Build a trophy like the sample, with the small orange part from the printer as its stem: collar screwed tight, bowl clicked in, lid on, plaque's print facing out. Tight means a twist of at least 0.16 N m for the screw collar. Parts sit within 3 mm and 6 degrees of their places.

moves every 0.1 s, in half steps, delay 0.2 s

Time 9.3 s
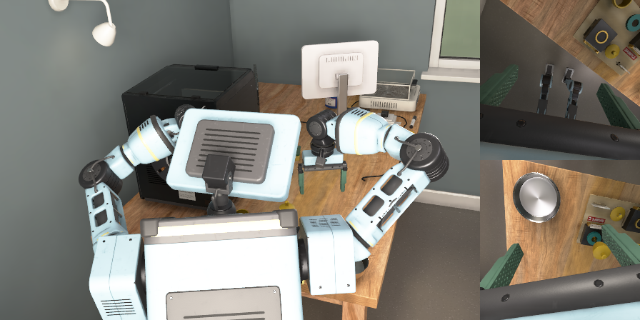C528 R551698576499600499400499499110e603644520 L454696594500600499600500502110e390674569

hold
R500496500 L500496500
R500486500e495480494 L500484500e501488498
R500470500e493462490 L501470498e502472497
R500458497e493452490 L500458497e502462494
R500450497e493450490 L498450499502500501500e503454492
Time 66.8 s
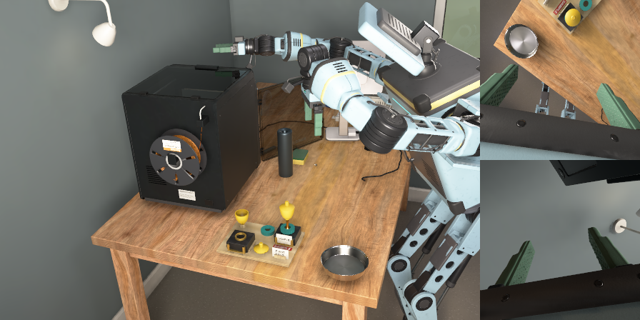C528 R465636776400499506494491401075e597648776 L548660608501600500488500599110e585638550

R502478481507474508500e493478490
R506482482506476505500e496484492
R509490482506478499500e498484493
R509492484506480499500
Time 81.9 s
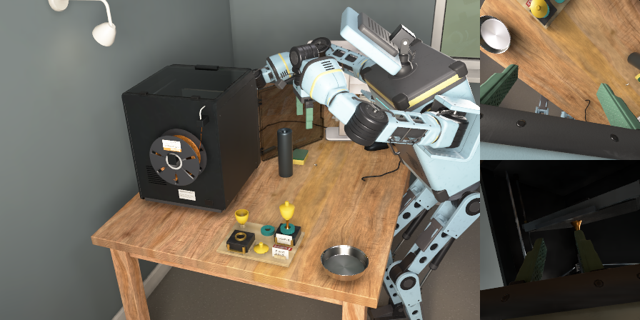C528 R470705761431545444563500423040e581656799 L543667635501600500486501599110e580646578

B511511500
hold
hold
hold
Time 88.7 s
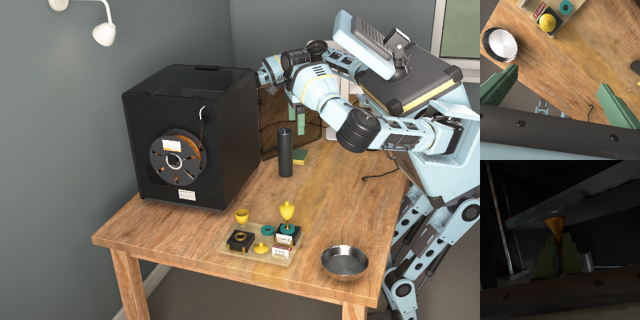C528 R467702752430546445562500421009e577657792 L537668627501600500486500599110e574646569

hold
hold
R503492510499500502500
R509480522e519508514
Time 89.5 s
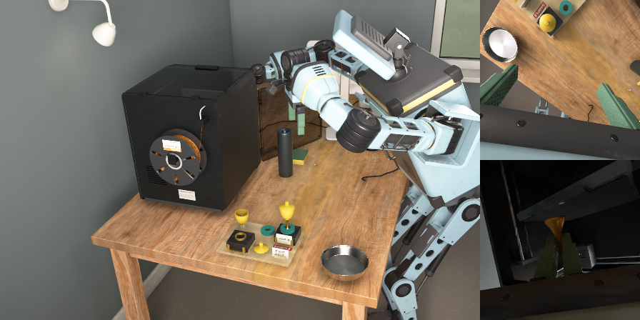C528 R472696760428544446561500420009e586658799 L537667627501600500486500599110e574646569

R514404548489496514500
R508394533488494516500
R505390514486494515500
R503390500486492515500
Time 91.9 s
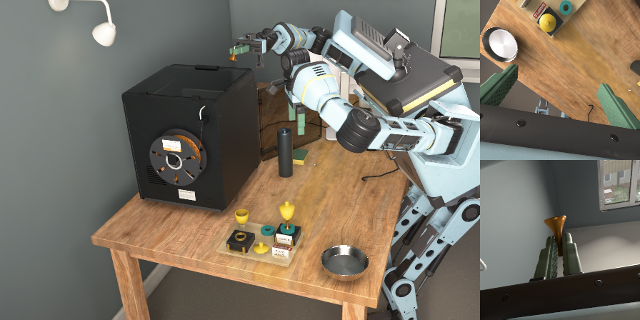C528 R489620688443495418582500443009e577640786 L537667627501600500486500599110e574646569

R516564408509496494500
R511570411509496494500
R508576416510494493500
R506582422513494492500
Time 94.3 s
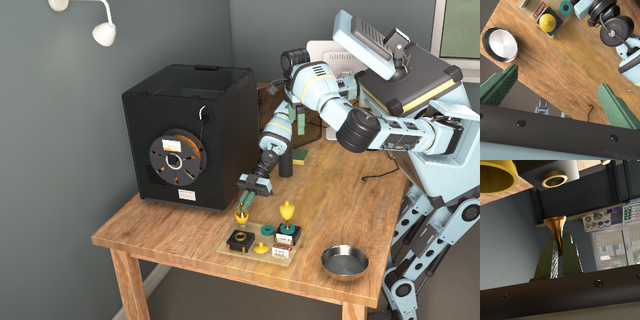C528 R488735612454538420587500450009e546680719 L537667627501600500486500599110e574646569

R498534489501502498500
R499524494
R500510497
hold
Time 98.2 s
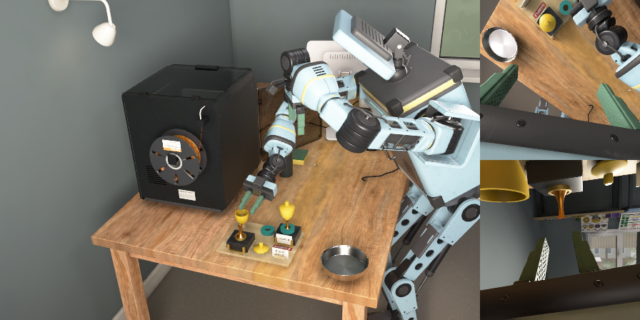C528 R492737616450535421586516452034e545677723 L537667627501600500486500599110e574646569

R518418543545484583500e507436545
R514428538547486580500e508454543
R511442528541488568500e507472535
R508460519530492547500e505482524
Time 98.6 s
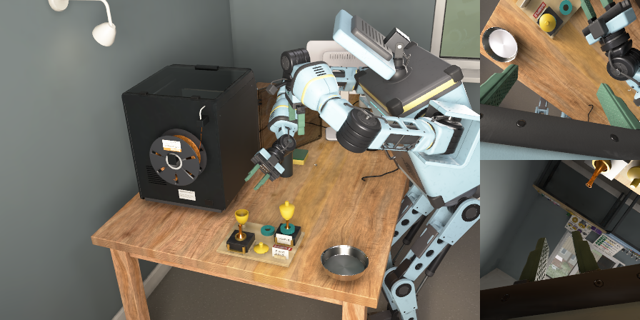C528 R498718627442526423565571475034e546659733 L537667627501600500486500599110e574646569

R506478509517496528500e503490512
hold
hold
R500504500500500500500
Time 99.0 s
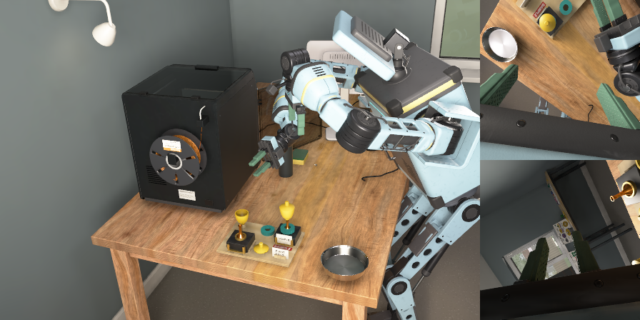C528 R501707633438521425527596504034e547654738 L537668627501600500486500599110e574646569

hold
B500501497
B500505490
B500512478
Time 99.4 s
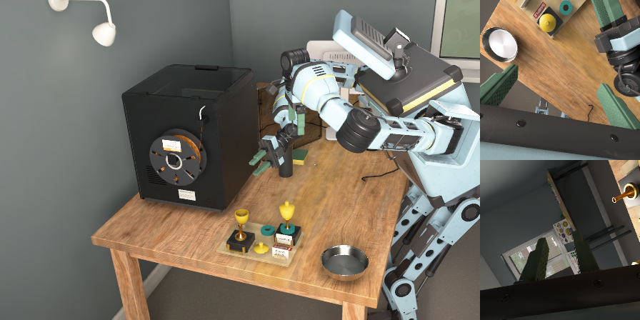C528 R501707633437520425526596504034e547654738 L537668627501600500486500599110e574646569

B500518467
B500523457
B500527449
B500531442
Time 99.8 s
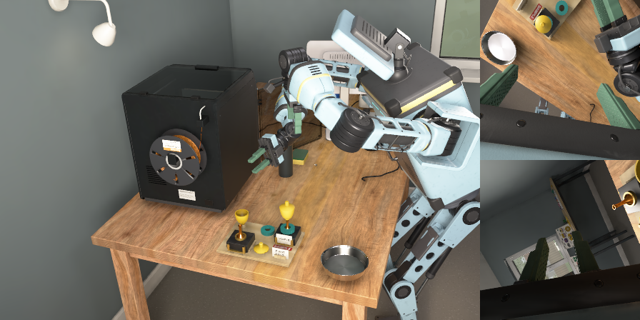C528 R499707639433520429526596502034e552654740 L535667630501600500492500600110e568646569

B500533438
B500534436
B501535435
B501533437
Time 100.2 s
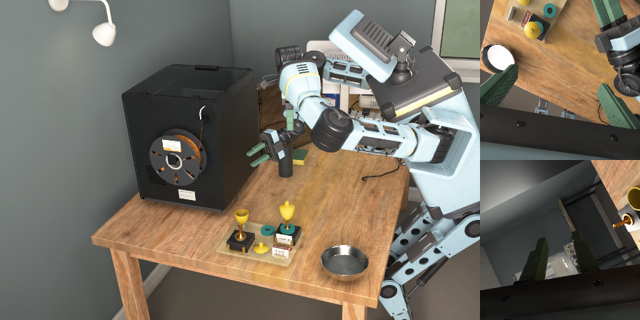C528 R498707652422520441526596498034e568654743 L532667637501600499509500600110e554646572

B501531441
B500528447
B500524456
B500519464
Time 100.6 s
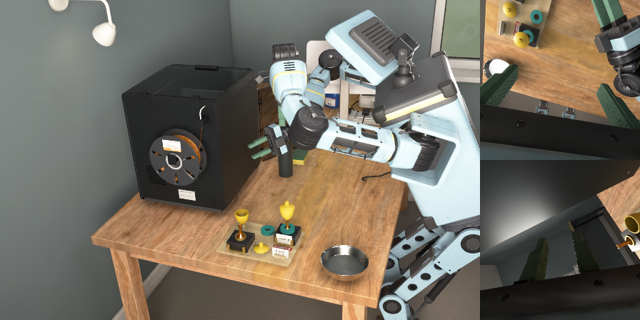C528 R499707667412520458526596493034e585654744 L529667646501600499528500596110e539646578

B500513475
B500507486
hold
hold
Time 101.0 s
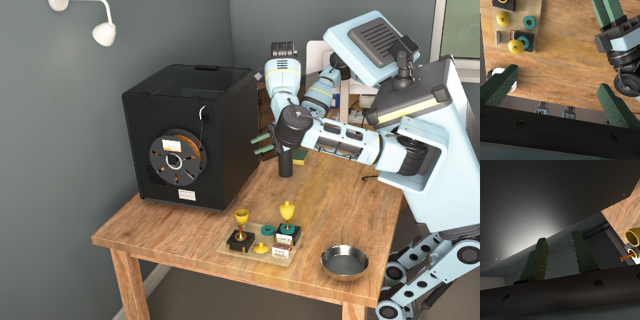C528 R501707676407520468525596490034e595654742 L529667651501600499539500592110e530646583

hold
hold
hold
Re502512507
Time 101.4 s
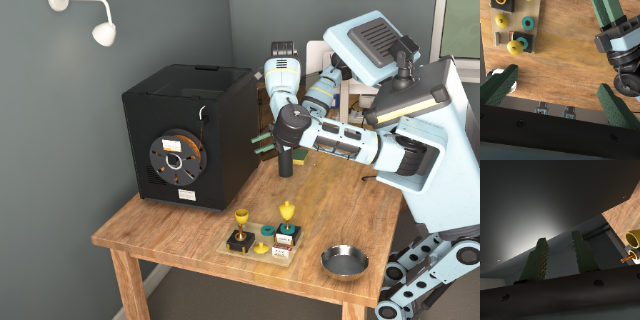C528 R501707677407520469524596490034e596654742 L529667652501600499540500592110e530646583

Re509540522
R500502503e515562531
Re519566532
R499500504e518568526
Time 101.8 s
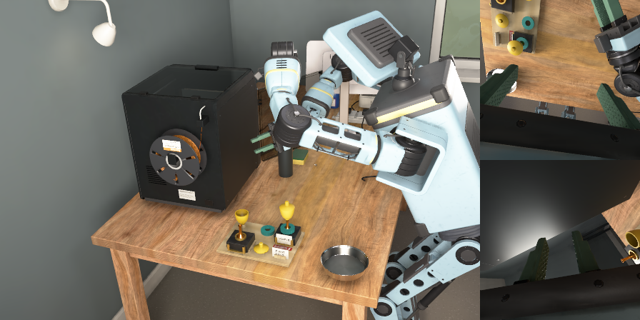C528 R501707676407520469525596490034e597658744 L529667652501600499540500592110e530646583

R499500504e517568520
Re518568516
R500500503e517566510
R500500503502502501500e516568505
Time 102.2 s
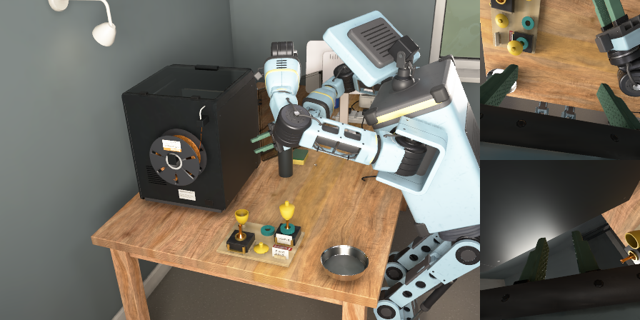C528 R501707677407521468525596490034e601672750 L529668652501600499540500592110e530646583

R500502503e517568500
R500502500500500500500e518566496
Re518566493
R502502501e517570488
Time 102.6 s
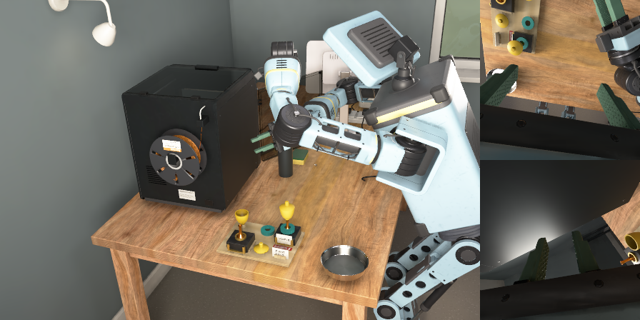C528 R501707677407521469525596490034e605686751 L529667652501600499540500592110e530646583

Re516566485
R499500502e516564479
R499502502e515566474
Re515564469
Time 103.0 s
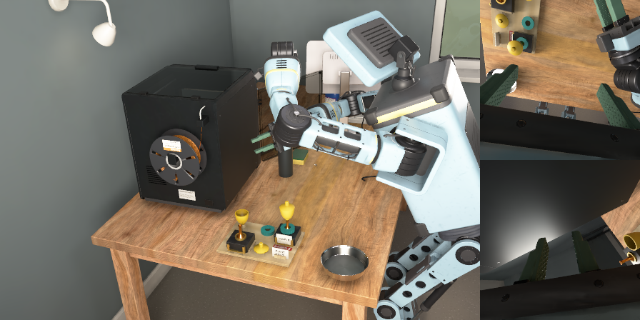C528 R501707677407521469525596490034e608701749 L529667652501600499540500592110e530646583

R500502500e516564462
Re515562456
R502504501500502500500e514562451
Re513560445
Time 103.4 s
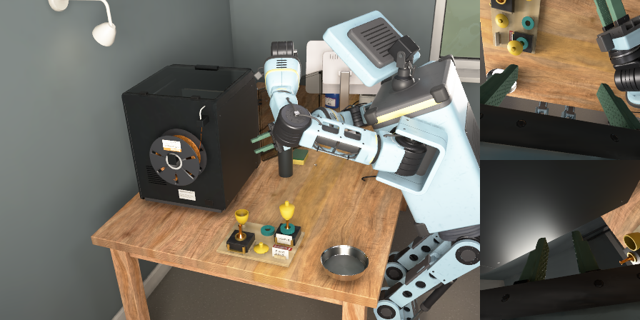C528 R501707677407520468525596490034e611715742 L529667652501600499540500592110e530646583

R500502500503500500473e513558440
R504498508509502502500e511536461
R513490522518502503500e510508500
R528474543532502507500e513484540
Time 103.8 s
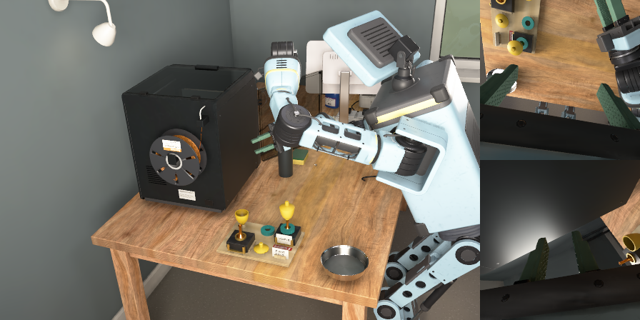C528 R501707677407520468525596490033e614728730 L529668652501600499540500592110e530646583

R541462565548504509500
R549456581560506507500
R553454589565506503500
R555458591564504501500
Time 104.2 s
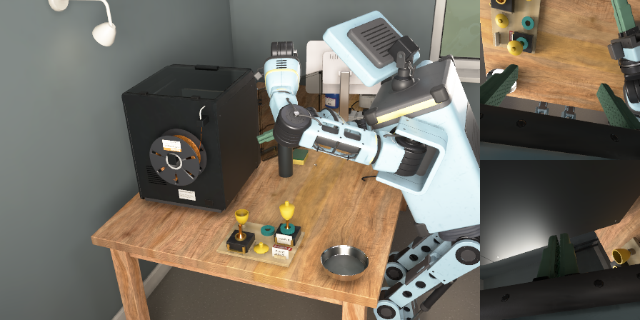C528 R507702686406523476521597513003e618725737 L529668652501600499540500592110e530646583

R557462595565504496500
R557470597562504491500
R558474600557504487500
R556482602555504483500
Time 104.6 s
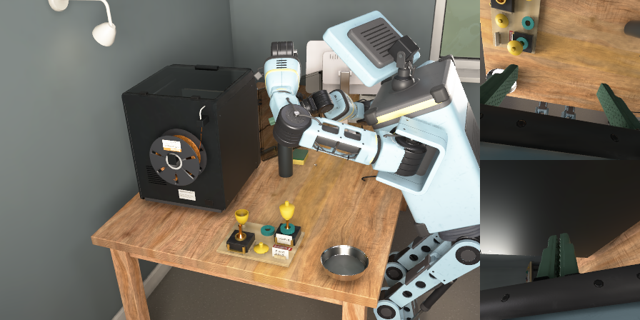C528 R520693706405531494522579557003e626710755 L529667652501600499540500592110e530646583

R556488602551504478500
R556496602548504473500
R558500603543504469500
R556504602537504467500
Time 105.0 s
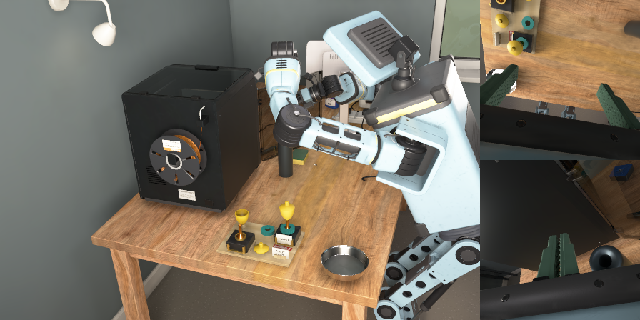C528 R533690728410542512532546583003e640694768 L529667652501600499540500592110e530646583

R554506598532504467500
R543506579523502472500
R531506555516502479500
R516504529508502489500
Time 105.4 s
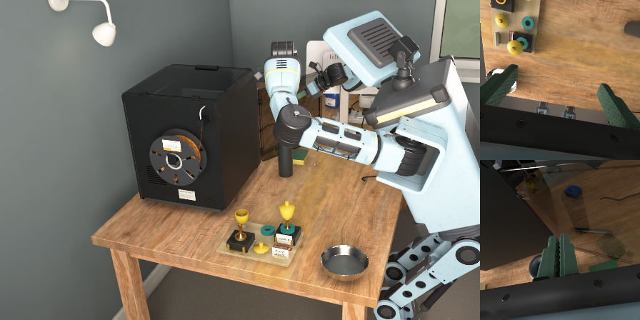C528 R546690750422556529541511591003e653683772 L529667652501600499540500592110e530646583

hold
R500500503
R500500500500500500500
hold
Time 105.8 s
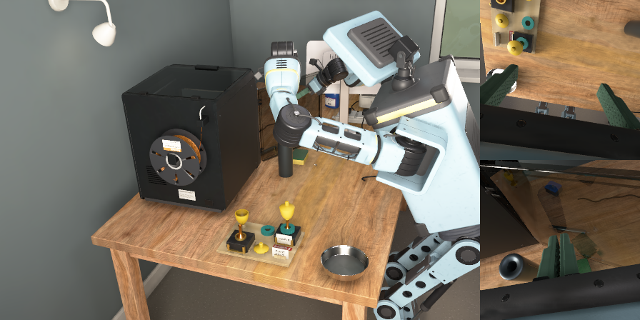C528 R550691758428561533542500591003e656681773 L529667652501600499540500592110e530646583

R498500503
R494500508
R491500516
R486500522
R481500528
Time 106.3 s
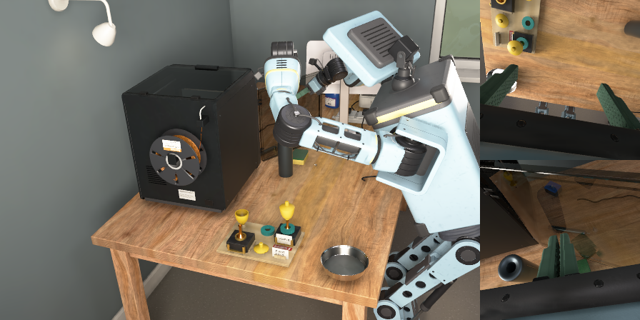C528 R550691759429561534542500591003e656681773 L529667652501600499540500592110e530646583

R479500532
R479500532
R478500533
R476500532
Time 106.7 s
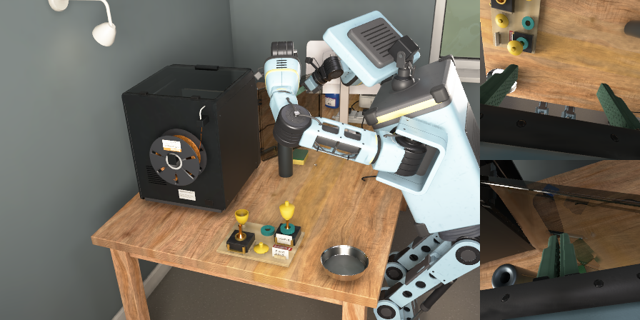C528 R546691765429562533542500591003e655681773 L529667652501600499540500592110e530646583

R476500532502500501500
R476502529502500504500
R472500527
R471500526
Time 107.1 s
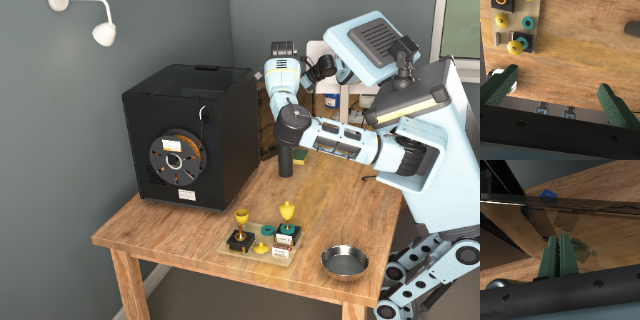C528 R541691772428561534542500591003e652682773 L529667652501600499540500592110e530646583

R472500524502500501500
R472502521502500504500
R473500520
R472502517
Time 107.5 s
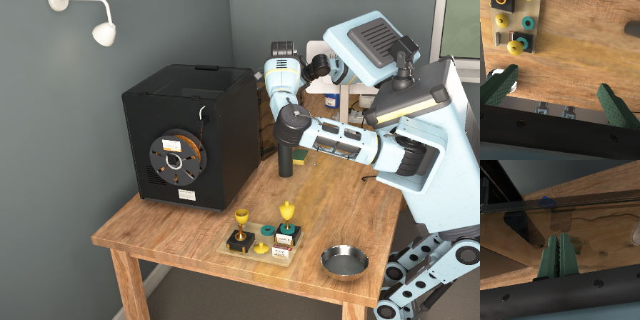C528 R535691778427560534542500591003e648683772 L529667652501600499540500592110e530646583

R472500514502500501500
R474500511
R477500510500500503500
R477500510
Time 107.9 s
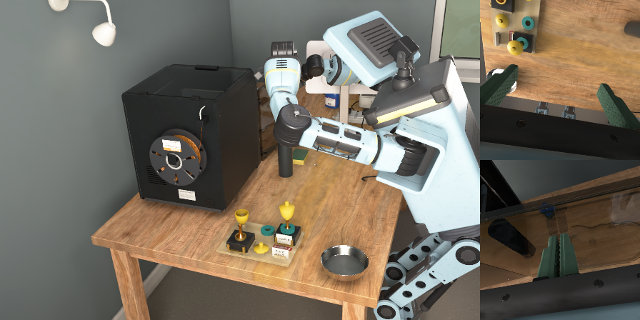C528 R528691782426558534542500591003e643684771 L529667652501600499540500592110e530646583

R477500510
R477500508502500501500
R478502506
R479502504500500503500
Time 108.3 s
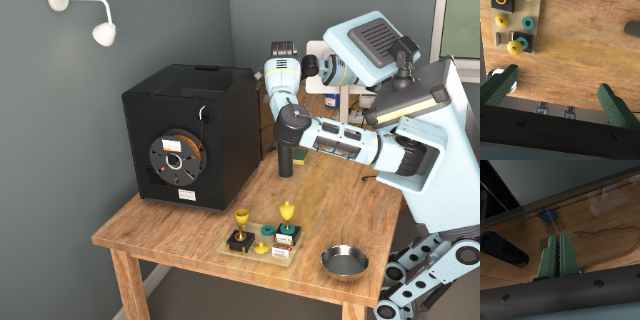C528 R523691785426557534542500591003e638684770 L529667652501600499540500592110e530646583

R479500504
R480500503
R480500503502500501500
R480502503
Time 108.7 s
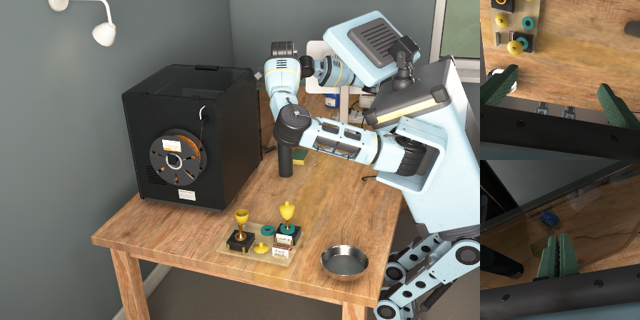C528 R518691786425556535542500591003e634685768 L529667652501600499540500592110e530646583

R482502501
R482500501
R483500502500500503500
R487500500
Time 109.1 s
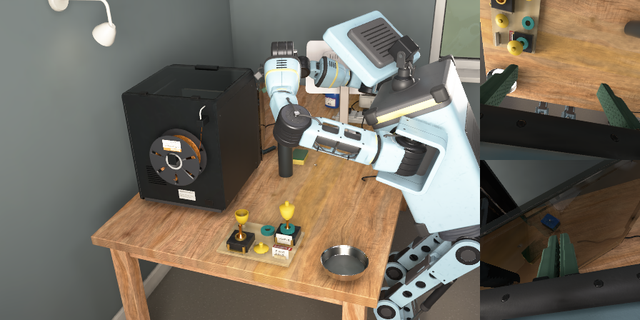C528 R514692786425556535542500591003e630685767 L529667652501600499540500592110e530646583

R492500501
hold
R498500499
hold
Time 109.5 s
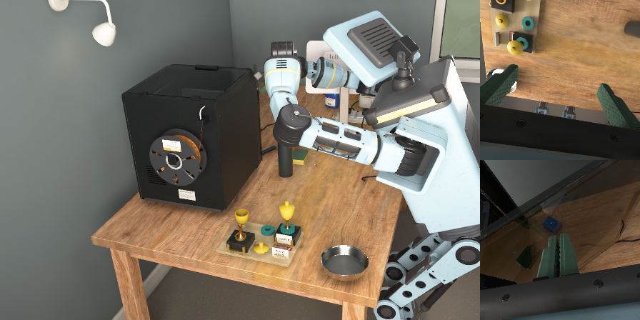C528 R511691787424555535542500591003e628685766 L529667652501600499540500592110e530646583

hold
R503500500498502499540
R515504494492506497540
R534510485482510494540
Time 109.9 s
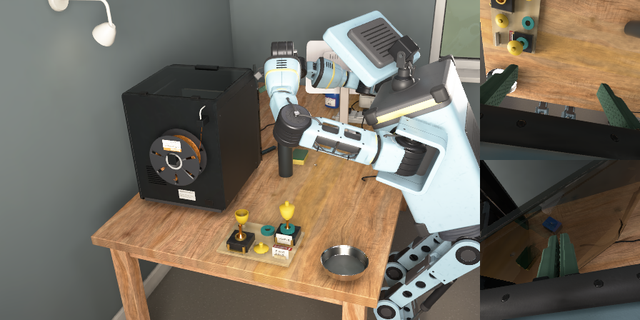C528 R511691787424554535542500591003e627685766 L529667652501600499540500592110e530646583

R560522473467522491540
R583534462454532485540
R591548455446542482539
R587560453443548480500
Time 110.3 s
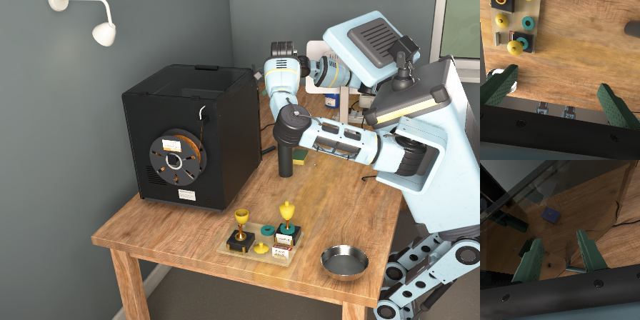C528 R518694783430563534551511586053e631685767 L529667652501600499540500592110e530646583

R577572453444554475500
R569582454447558471500e502514497
R558592459453560470500
R549598464458562469500
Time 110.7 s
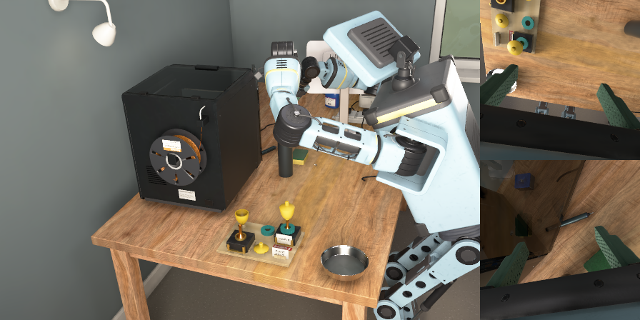C528 R537707773451584524579531552092e637688769 L529667652501600499540500592110e530646583

R539606467462564467500
R532610474468562466500
R522608481477550470500
R514598488485538476500
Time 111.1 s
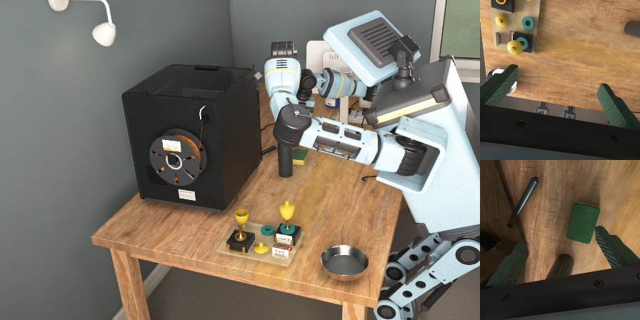C528 R548728765480597510598520500092e635695766 L529667652501600499540500592110e530646583

R509576492494524485500
R505550496498510493500
R503522500
R500506500500500500500
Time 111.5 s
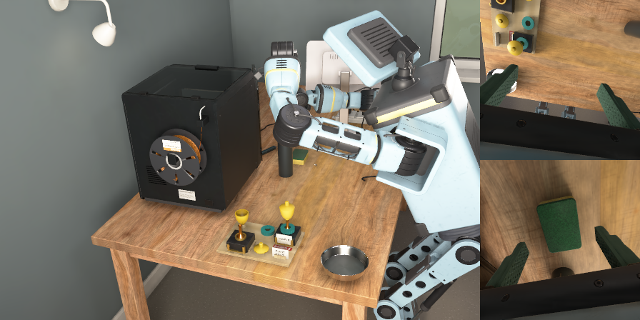C528 R551749761500600500595501469092e630703761 L529667652501600499540500592110e530646583

hold
hold
R498508496
R496520495
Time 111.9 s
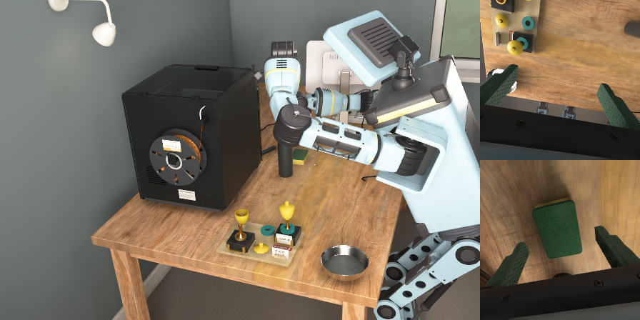C528 R552752761500600500595500468092e630704760 L529667652501600499540500592110e530646583

R494536491
R493546490
R496548492
R500542497
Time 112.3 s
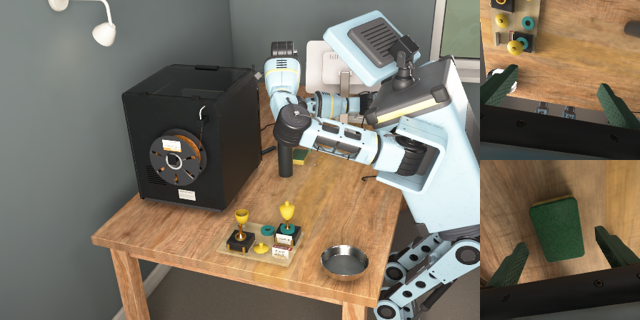C528 R550758760500600500595500468092e629705759 L529667652501600499540500592110e530646583

R502530501
R502518501
R500508500
hold
